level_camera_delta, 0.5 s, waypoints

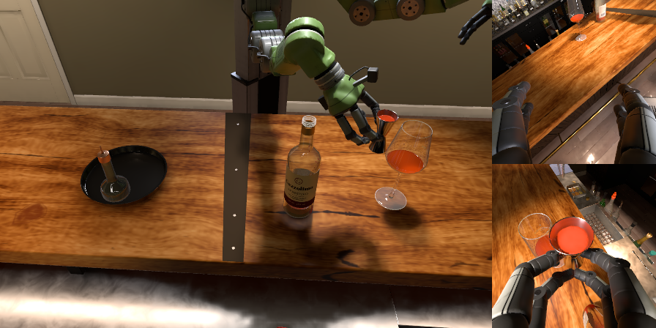R 273 509 635, 63 71 -32, -45 0 -89, 13, tips 19 -16 146, 18 14 146, -18 5 143, -18 -6 143. L 750 506 1111, -39 60 -70, -72 28 64, 126, tips 18 74 147, 18 -74 147, -18 -74 147, -18 74 147. Camera 1851, -1 68 73, 100 1 0

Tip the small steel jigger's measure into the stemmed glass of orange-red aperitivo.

R501499500500500500487t500517492i500476489m500486492r500515493 L500500500500500500500
